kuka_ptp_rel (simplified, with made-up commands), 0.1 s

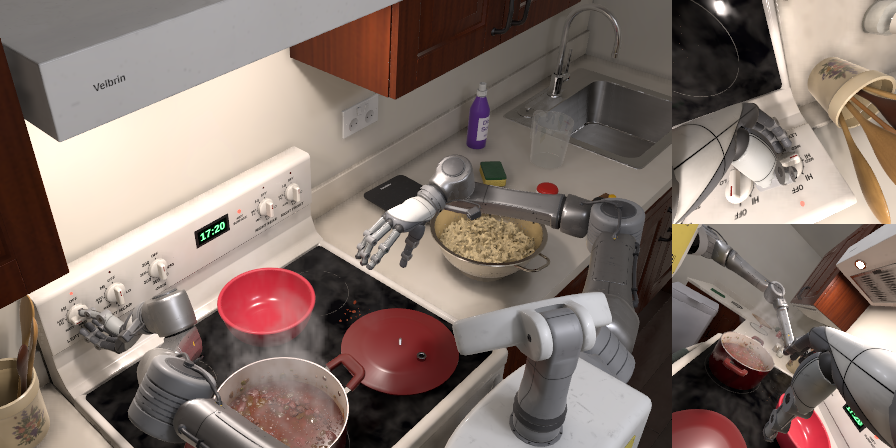R joints 44 82 -45 93 -25 63 97, 561 -294 258, 7 49 -87, 12 86 50, 104, tips 9 -10 133, 25 112 135, 6 113 135, -11 113 131. L joints 93 30 -117 64 46 -50 -69, 940 203 181, 93 36 7, -7 0 100, 31, tips 15 -27 134, 25 -74 135, 6 -75 135, -11 -75 131. Torso joints 791. Base. Camera -200 626 1248, 56 -57 -60, -72 -70 -1

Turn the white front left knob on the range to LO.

L: GRIP(31.2)
